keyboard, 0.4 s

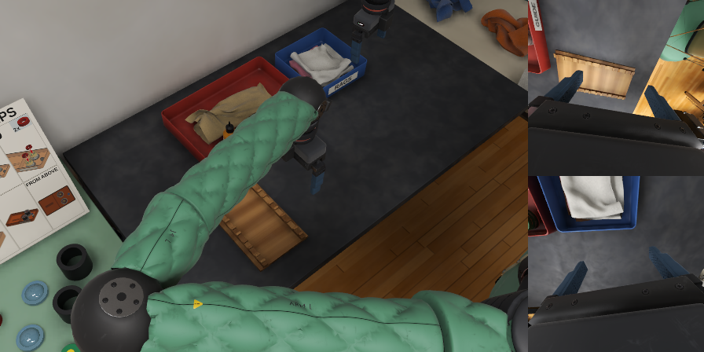R 268 932 1096, 3 100 3, 65 -5 76, 110. L 67 916 684, 0 100 1, 63 1 -78, 110. Base. Camera 1091, 0 81 59, 100 0 0

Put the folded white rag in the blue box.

R> d62 r7 s19 q3 L> a16 r6 s19
